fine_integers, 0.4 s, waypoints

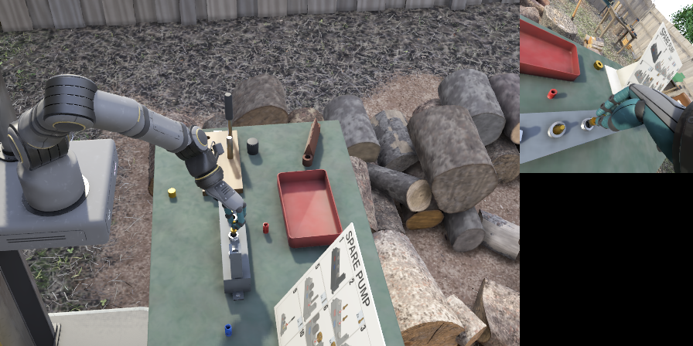R 458 -73 106, -1 1 -100, 72 -70 -1, 0, tips 13 33 105, 20 45 105, 6 47 105. Base. Camera 453 -1074 1194, 5 73 -68, 100 -8 -1
45765,-7254,10649,-28825,-12166,5,35,1303,3309,10497,1998,4530,10532,570,4679,10546,0,0,0

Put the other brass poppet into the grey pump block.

45763,-7266,10232,-28889,-12165,11,0,1300,3825,10326,1922,4436,10442,530,4316,10383,-8,-10,2
